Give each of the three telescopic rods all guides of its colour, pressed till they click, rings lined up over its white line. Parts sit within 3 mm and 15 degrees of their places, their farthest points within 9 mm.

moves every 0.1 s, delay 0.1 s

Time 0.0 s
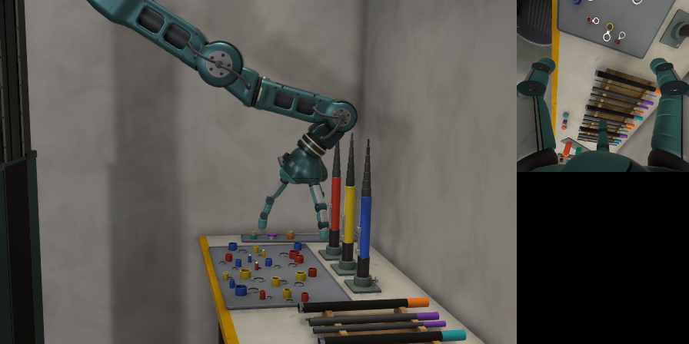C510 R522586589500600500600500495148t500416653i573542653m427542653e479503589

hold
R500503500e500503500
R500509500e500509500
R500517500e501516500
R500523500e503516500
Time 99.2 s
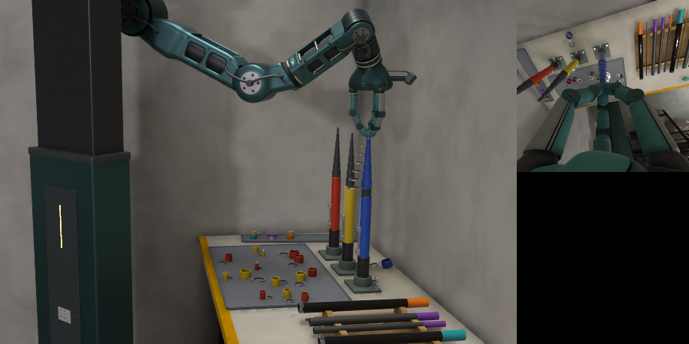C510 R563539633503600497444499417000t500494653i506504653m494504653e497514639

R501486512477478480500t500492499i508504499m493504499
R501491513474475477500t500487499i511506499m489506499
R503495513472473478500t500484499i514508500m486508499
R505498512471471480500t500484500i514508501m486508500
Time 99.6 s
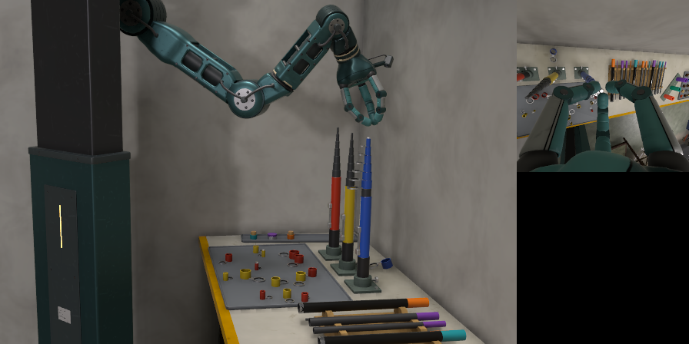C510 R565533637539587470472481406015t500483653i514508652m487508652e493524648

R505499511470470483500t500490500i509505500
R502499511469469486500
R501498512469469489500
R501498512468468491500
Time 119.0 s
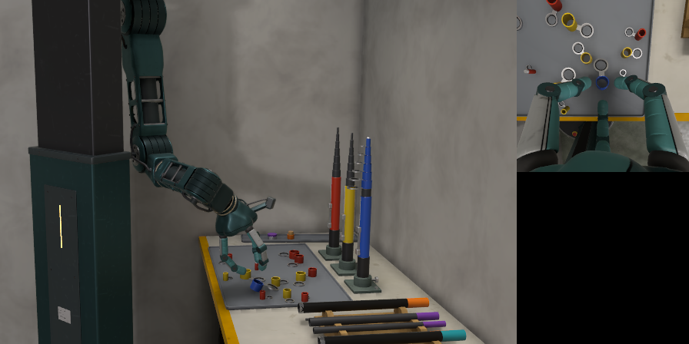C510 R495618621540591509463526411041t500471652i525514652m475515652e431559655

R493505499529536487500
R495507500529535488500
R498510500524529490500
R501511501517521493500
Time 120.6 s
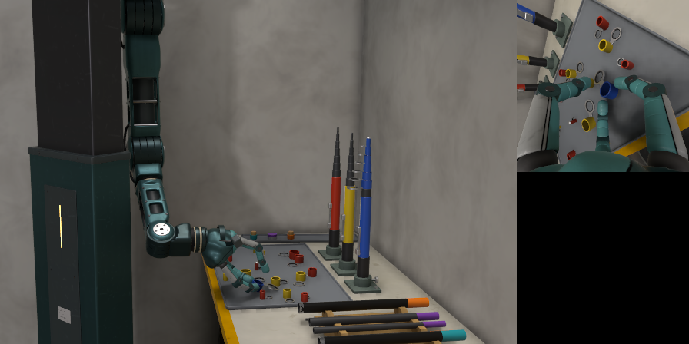C510 R498628621573567516435574486041t500471652i525514652m475515652e427560658

R504504500
hold
hold
hold
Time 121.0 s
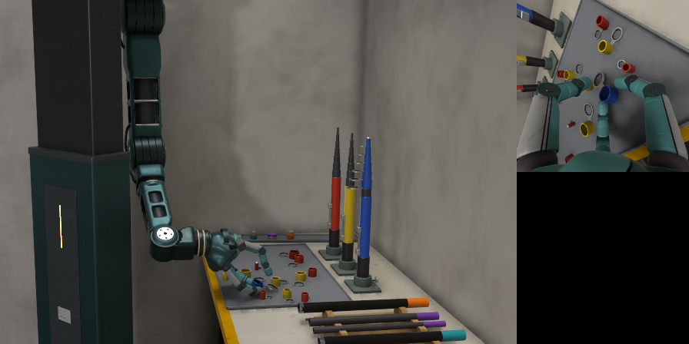C510 R499629621573567517435574485041t500471652i525514652m475515652e428560655

Rt500505500i496498500m504498500
hold
Rm504498500
Rt500504500i496498500m504498500
Rt500503499i496498499m504498499
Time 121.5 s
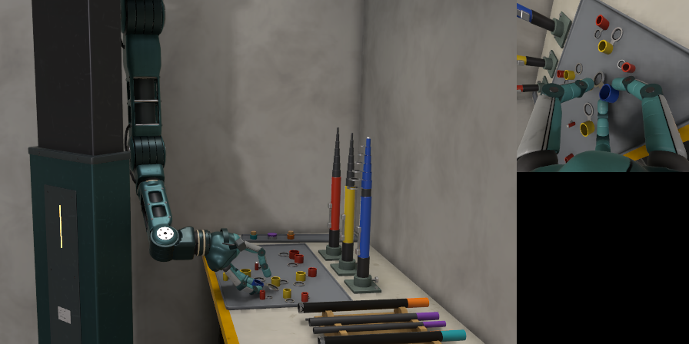C510 R499629621572567517435574485033t500476652i522513652m478513652e428560655

Rm504498498
Rt500503499i496497498m505497498
hold
hold
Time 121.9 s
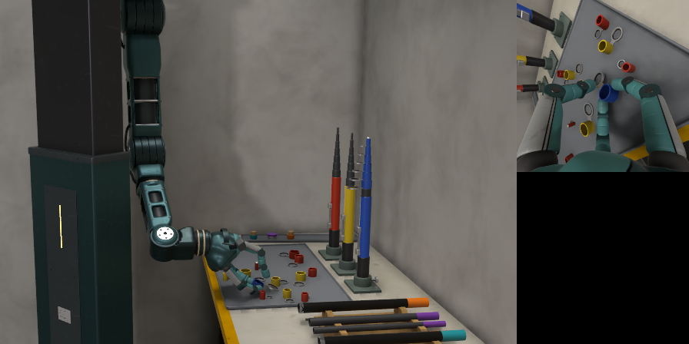C510 R499629621572567517435574485029t500479651i520512652m480512652e428560655

hold
hold
hold
R500498500499500501500
R500495500499500503500
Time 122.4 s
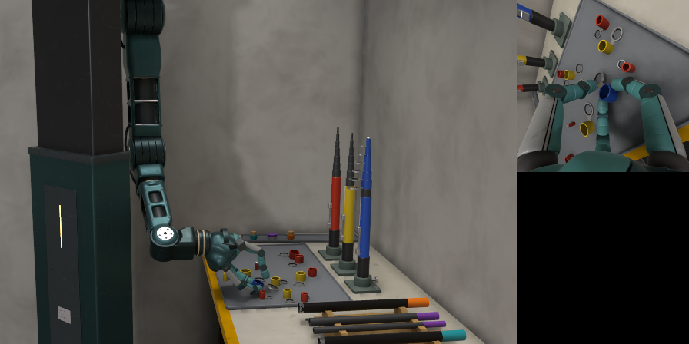C510 R499629621572567517435574485028t500480651i520512652m480512652e428560655

R500491501498500508500
R500489501497500513500
R500487501496500518500
R500487500495500522500
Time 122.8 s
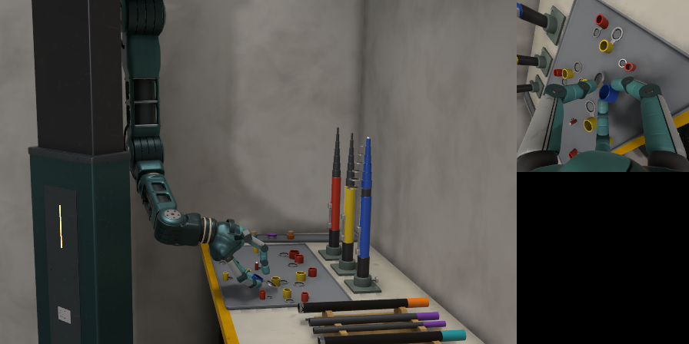C510 R499625622561578514424563482028t500480651i520512652m480512652e426560662

R501488500495500524500
R501490500495500525500
R500492500494500525500
R500493499494500526500
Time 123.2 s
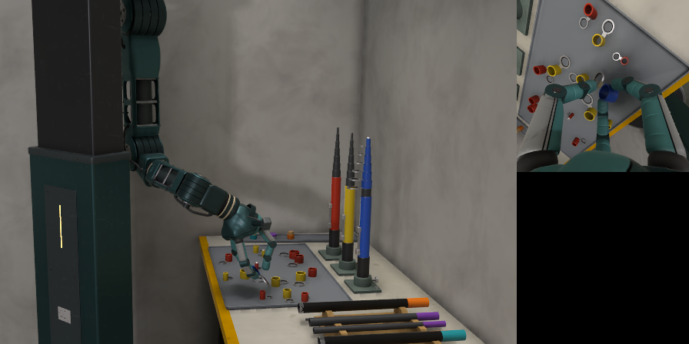C510 R498621622529595507407530478028t500480651i520512652m480512652e425560665

R500495499494501526500
R499497499494501526500
R499499500494500526500
R500500500494500526500
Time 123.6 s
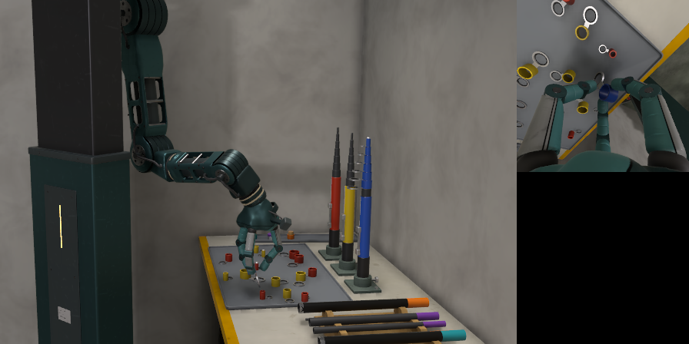C510 R497619621490600497403490478028t500480651i520512652m480512652e431560660

R501502500494500526500
R501504500494500526500
R501504500495500523500
R501503500496500518500
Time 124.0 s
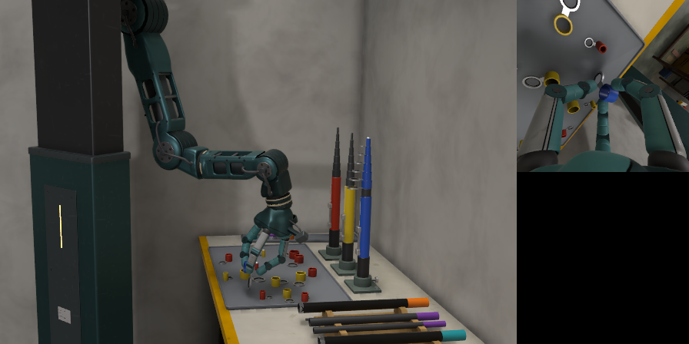C510 R496620621453588489415452480028t500480651i520512652m480512652e447557654

R501502500497500513500
R501502501498500508500
hold
hold
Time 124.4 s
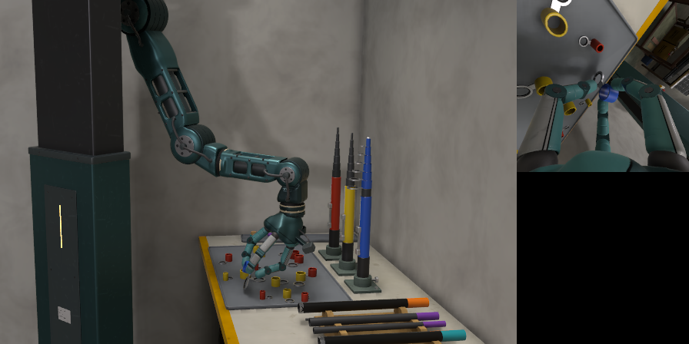C510 R496621621439578486424437483028t500480651i520512652m480512652e458552651

hold
hold
R500501500500500502500t500499500m504498499
R500502500499500503500i497498499m503498499
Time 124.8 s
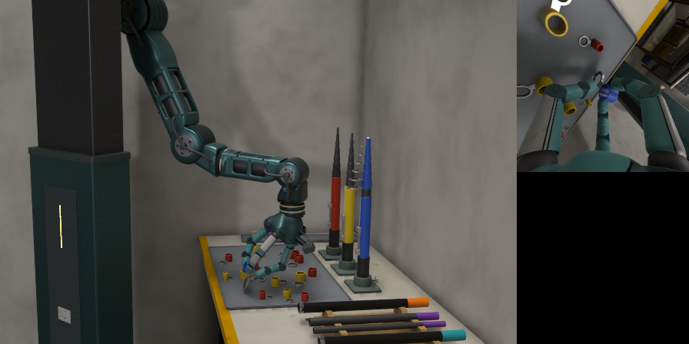C510 R496621621439578486424437483028t500480651i520512652m480512652e458552651

R502504500499500505500
R504505501499500507500
R507505501499500505500
R508505502
